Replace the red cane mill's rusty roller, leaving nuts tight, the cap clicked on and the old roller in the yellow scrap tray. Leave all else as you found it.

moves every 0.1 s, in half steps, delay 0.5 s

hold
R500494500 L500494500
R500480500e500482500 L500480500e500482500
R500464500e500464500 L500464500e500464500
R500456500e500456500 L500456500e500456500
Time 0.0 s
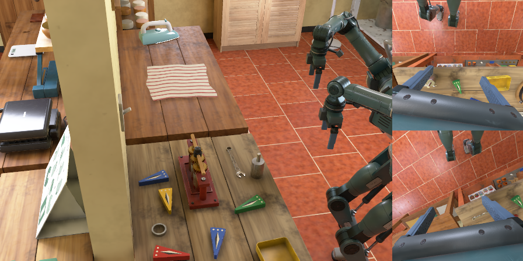C536 R634734667501600500495500400110e675693729 L629743577500600501495501400110e685690526

R500460500e500458500 L500460500e500458500
R500472500e499468503 L500472500e499466498
R500488500e499484503
hold
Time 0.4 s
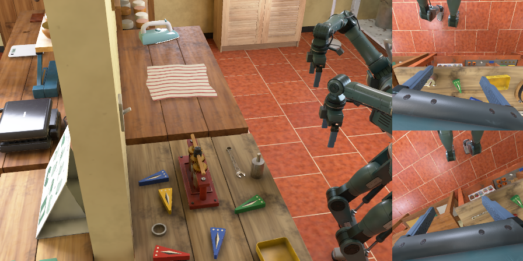C536 R634731667501600500495500400110e675691728 L629740577500600501495501400110e685689526

hold
L500498500
hold
B501500500
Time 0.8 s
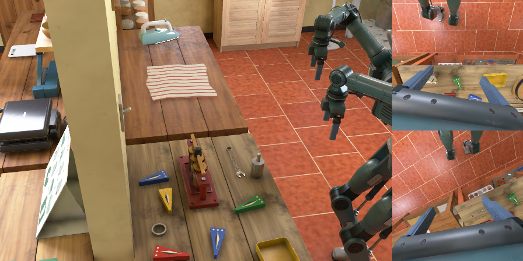C536 R634724667501600500495500400110e675682729 L629733577500600501495501400110e685680526

B506498503
B516495508
B528492513
B539489517
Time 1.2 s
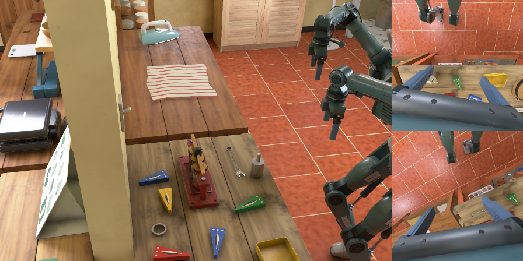C536 R634724667501600500495500400110e674682729 L629733577500600501495501400110e685679526

B547486521
B554484524
B559483526
B563482528
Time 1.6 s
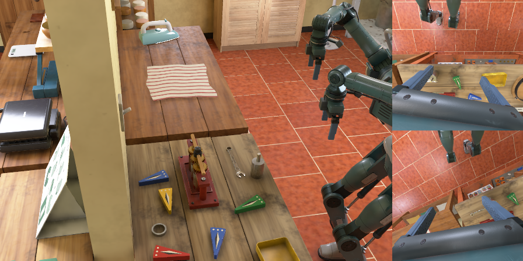C536 R630724667500600500497500400110e671682729 L626732577500600501497501400110e683679527

B563482529
B562483529
B559484527
B555485525
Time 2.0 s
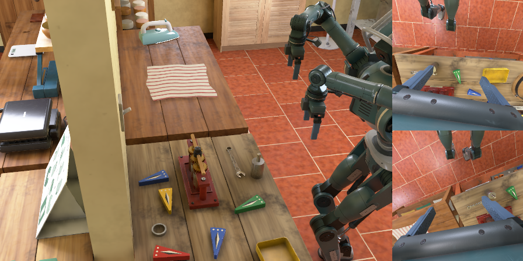C536 R606724668500600500503500400110e646682732 L609733577500600501503501400110e670679530

B547486522
B539488518
B529491513
B519495508
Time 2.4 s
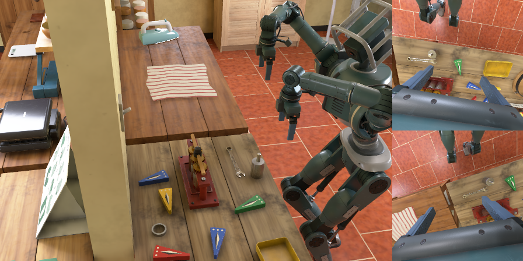C536 R576724665501600500512500401110e610682733 L586733575500600501512501401110e652679534

B508498504
hold
hold
hold
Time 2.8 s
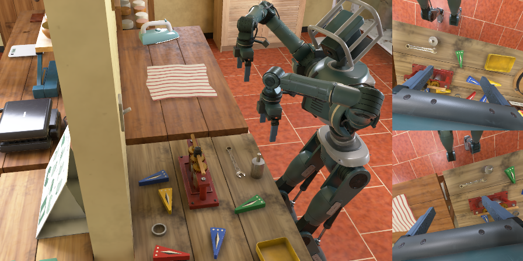C536 R555724662501600500518500402110e583682731 L571733573500600501518501402110e638679536

hold
hold
hold
hold
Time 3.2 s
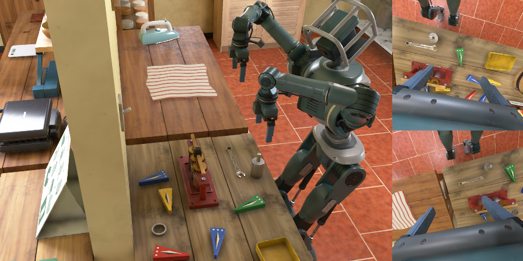C536 R552724661501600500519500402110e576682730 L568733572500600501519501402110e635679536

hold
L498498501505496502500
L497496499510492505500
L497494499513488508500e520504491
L496492499518484509500
L494490500525478510500e533508484
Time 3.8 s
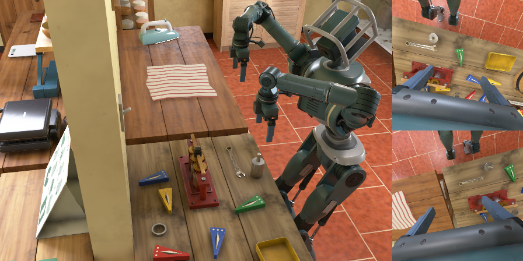C536 R552724661501600500519500402110e577682730 L568733572500600501519501402110e635679536

L490486497531474515500e540512482
L489480498536470517500e545518478
L484474497542468517500e546526475
L480466497549464519500e550534472
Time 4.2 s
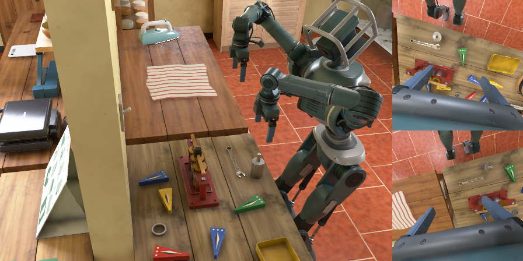C536 R552724661501600500519500402110e577682731 L568732572496600507524508403110e637680534

L476458493554460521500e551540471
L474450488560458521500e553548471
L473442482569458520500e549558470
L470434475574456518500e545566471
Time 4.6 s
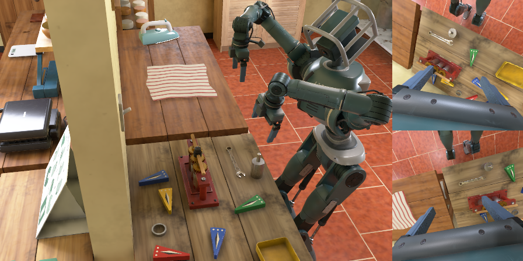C536 R552724661501600500519500402110e577682731 L566729572483595527540531414110e645683530

L468430464582456516500e539572473
L467430454588458516500e531582474
L466430444594460514500e521590476
L465438436600464507500e508592480
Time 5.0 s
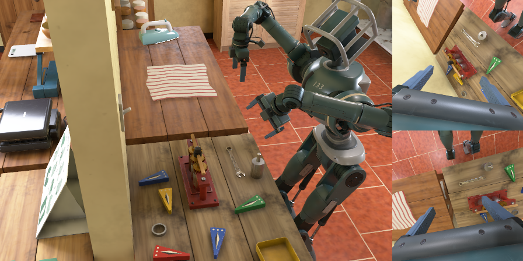C536 R552724661501600500519500402110e577682731 L561720570458574553553567448110e656692524

L461450431606470501500e492596484
L455466433607476496500e479598488
L446486438609482491500e461598492
L435506455611488484500e442592499
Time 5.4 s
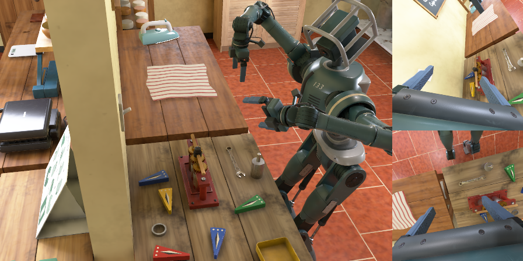C536 R552724661501600500519500402110e577682731 L554704562431528567550585515110e665707518

L424524482608498477500
L416542515603506468500
L410550546597512462500e405554519
L415546570590516455500
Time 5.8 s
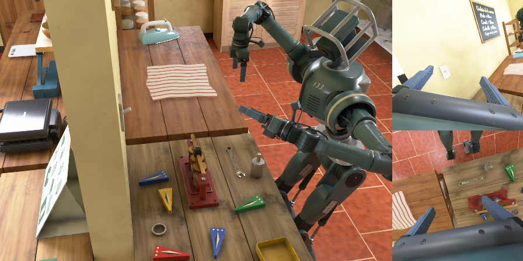C536 R552724661501600500519500402110e577682731 L546693548417479552538546580110e663727515

L425534577583518452500
L442516569576518452500
L455502560571518449500
L470494559565518450500e440458515
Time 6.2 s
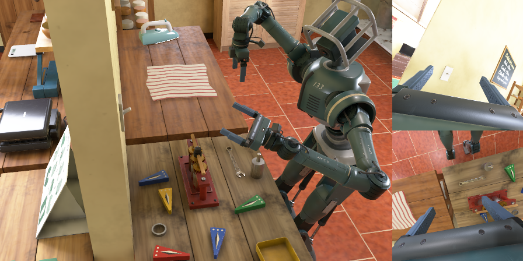C536 R552724661501600500519500402110e577682730 L530698543410464524537466587110e649745516

L482492570558520448500e444448515
L488502581552520442500e443444520
L480532588543516430500e433444532
L464578585527510420500e423450546
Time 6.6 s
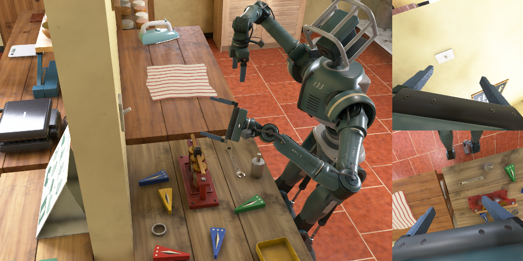C536 R552724661500600500519500402110e577682730 L514706558403483520523412542110e628749521

L456610568511502422500e424458554
L463620551498498429500e428468559
Re500496500 L476612540492496435500e436472561
L491598535488494443500e443472562
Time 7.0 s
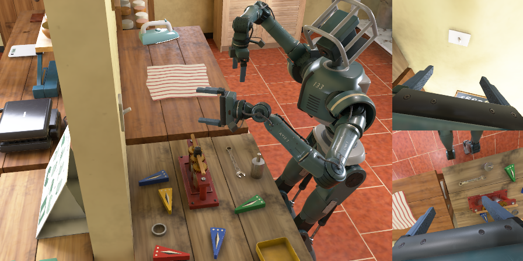C536 R552724661501600501519500402110e577682730 L509705574406512532487401498110e616739524

L502586531485494446500e452470562
L509568526483492451500e460468561
L516554520482492455500e462470562
L521542516482492460500e468474560
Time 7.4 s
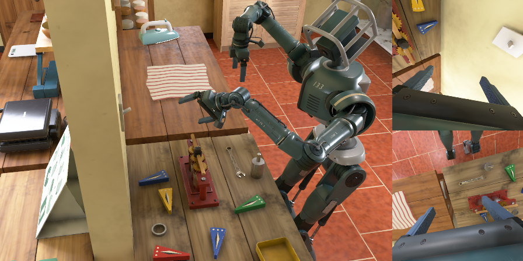C536 R552724661501600500519500402110e577682731 L501726589427556539435425488110e599730536

L521530512483490464500e474476558
L522520509485490469500e476476553
L523512505484492474500e482478546
L520504503486492477500e487480543
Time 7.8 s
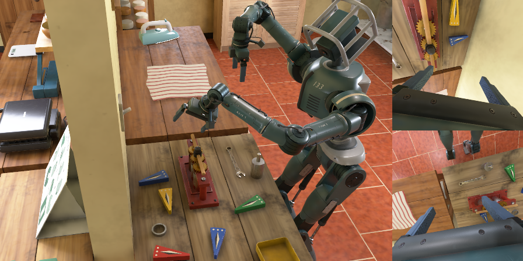C536 R552724661500600500519500402110e577682730 L500745596455585529411456490110e589723549

L518500504486492479500e491482541
L516498503488492483500e492486537
L516496503491494486500e495488527
L513496502494496489500
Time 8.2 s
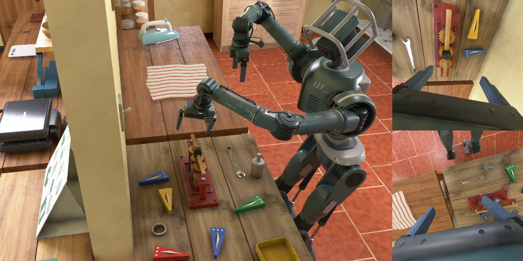C536 R552724661501600500519500402110e577682730 L505752599479597515403481488110e583718562

L509496501495496493500
L504496501496498495500
hold
hold
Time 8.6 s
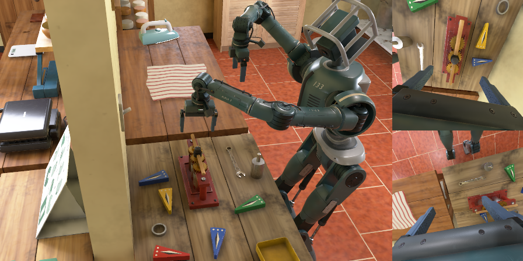C536 R552724661500600500519500402110e577682730 L509752600494600504402495483110e580714570

hold
L500522500498500501460
L496546501498500501460
L494570500500498500460
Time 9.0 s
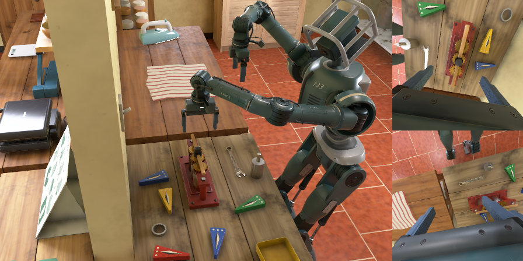C536 R552724661501600500519500402110e577682731 L511751600500600501402500481110e580713574

L494582502500498500460
L494582502501500502460e498538488
L494572502501500502464e496532495
L496552501e497520499
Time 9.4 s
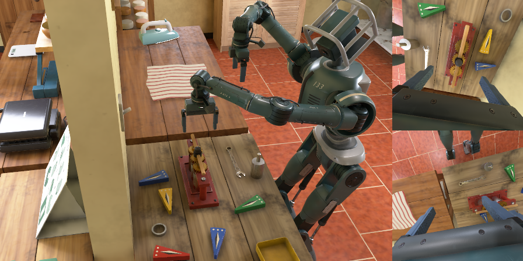C536 R552724661501600500519500402110e577682731 L511753600500600500402500481105e580714574

L498536501e499516498
L500518500
hold
hold
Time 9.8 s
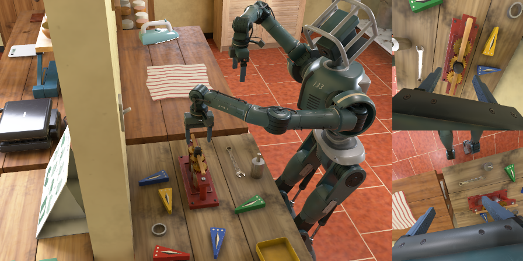C536 R552724661501600500519500402110e577682731 L510769601500600499402500480069e579722572

L500498500500500500460
L500498500500500500460
L500500500500500500463
L500500500
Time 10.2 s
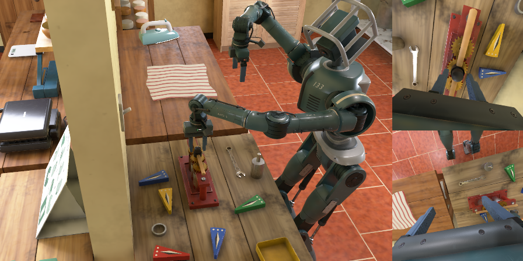C536 R552724661501600500519500402110e577682730 L509778601499600500402499480042e579726571

hold
hold
hold
hold
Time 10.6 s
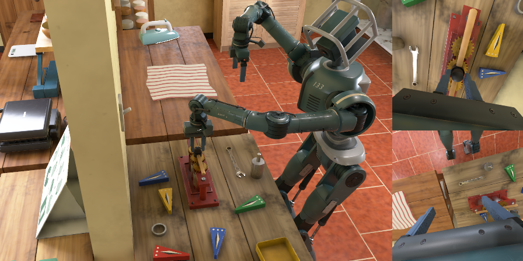C536 R552724661501600500519500402110e577682730 L509778601499600500402499480027e579726571

R485518518500504500500 L500484500
R471536538498510501500 L500466500
R459552557498514501500 L505438502
R450562569501518502500 L514432504
R445568572501518502500 L534442505
R447566572500518500500e505536543 L554468509
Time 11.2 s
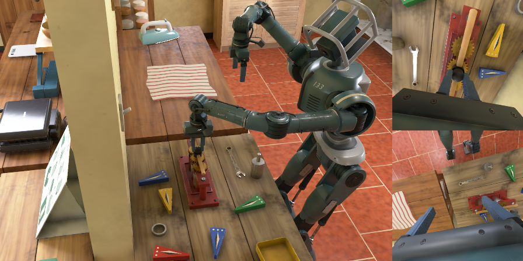C536 R551724662500600500519500402110e577682730 L509778601499600500402499480025e579726571

R447566572500518500500 L562506508e524496441
R447566572502518499500 L558540509
R445568572502518499500 L549570508501500497500
R445568572500518500500 L542590506
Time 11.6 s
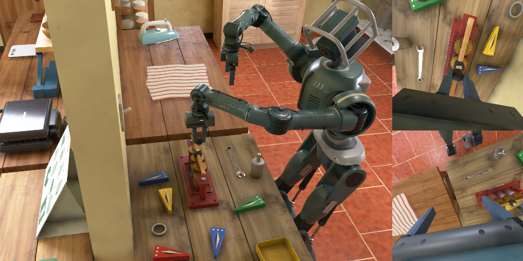C536 R542736674500600500507500400110e576689739 L511765601499600500402499480025e579721571

R447566572501518502500 L538598506
R450564569501518502500 L538598506
R457554558500514500500e499522509 L538596506e512540481
R467540544500512500500 L535596504e510540486
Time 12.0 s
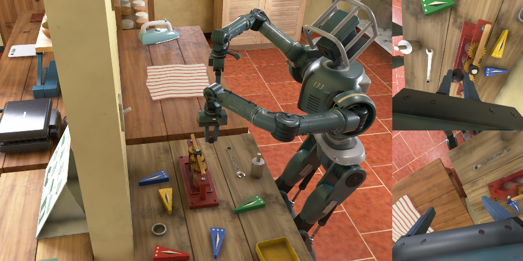C536 R530751690501600500494500400110e576697748 L524768603499600499402499480025e584720559

R483520523 L527596503e508544493
L518594502e504544501
L509586501e502540506
L502570499e501534508
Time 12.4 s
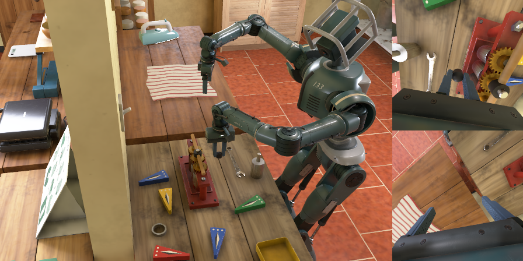C536 R519765705500600500481500402110e576706753 L533790604500600499402500480025e586730553

L500550500
L498530501
L500514500
hold
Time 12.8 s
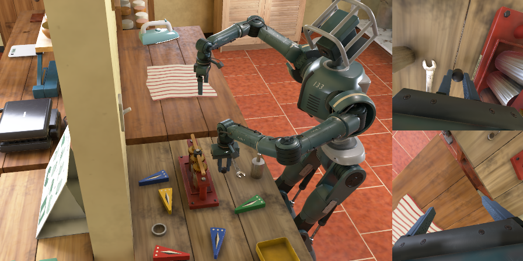C536 R516769709500600500477500403110e576708753 L538810605500600499402500480025e588739551

hold
hold
L500500500
hold
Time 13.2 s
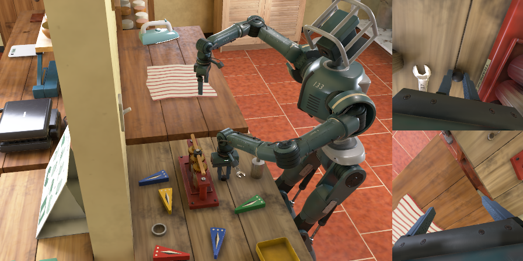C536 R516768709500600500477500403110e576707753 L538819605500600499402500480025e588745553

hold
hold
L500500500500500500517
hold
hold
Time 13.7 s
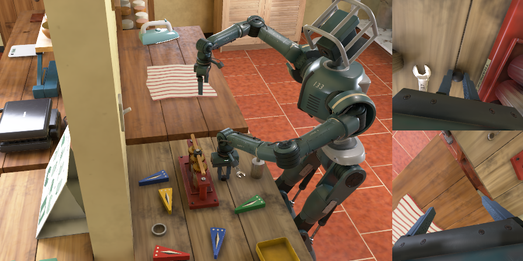C536 R516769709500600500477500403110e576708753 L538819605500600499402500480025e588745553

hold
hold
L498480501
L500456500
L499426498
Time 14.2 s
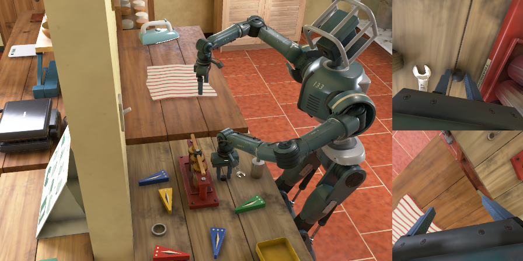C536 R516769709500600500477500403110e576708753 L538819605500600499402500480038e588745553

L497404499500500500508
L487392498
L476396498e493444505
L467400497
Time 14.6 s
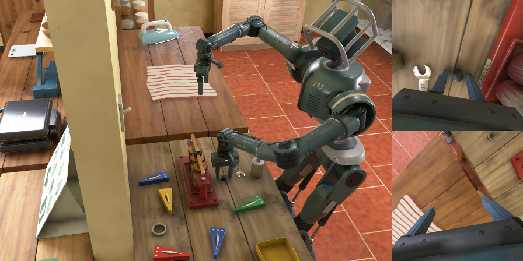C536 R516769709500600500477500403110e576708753 L538818605500600499402500480042e588744553

L459404493
L444412492
L430426489
L424452489
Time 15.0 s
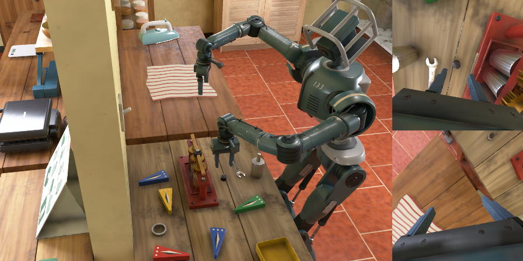C536 R516769709500600500477500403110e576708753 L536798605499600500402499480050e588736550

L426484488
L439522490
L457552492
L477560495e494524519
